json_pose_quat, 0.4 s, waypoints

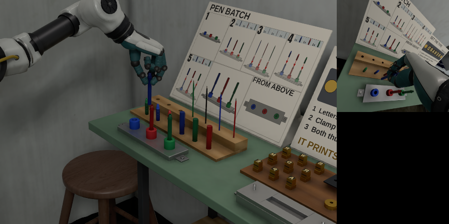R 527 -361 135, 5 -4 -100, 80 -60 6, 0, tips 16 39 124, 24 50 125, 7 56 125, -9 40 58, -21 40 53. Base. Camera -444 -1088 579, 75 52 -40, 57 -82 0
{"arm": {"position": [0.527, -0.361, 0.135], "rotation": [0.027, 0.893, 0.449, 0.014], "gripper": 0.000, "thumb": [0.016, 0.039, 0.124], "index": [0.024, 0.050, 0.125], "middle": [0.007, 0.056, 0.125], "ring": [-0.009, 0.040, 0.058], "little": [-0.021, 0.040, 0.053]}, "base": [0.000, 0.000, 0.000]}

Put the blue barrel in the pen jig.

{"arm": {"position": [0.487, -0.343, 0.139], "rotation": [0.023, 0.872, 0.490, 0.012], "thumb": [0.015, 0.045, 0.122], "index": [0.023, 0.048, 0.124], "middle": [0.006, 0.051, 0.123], "ring": [-0.010, 0.042, 0.057], "little": [-0.021, 0.041, 0.052]}}
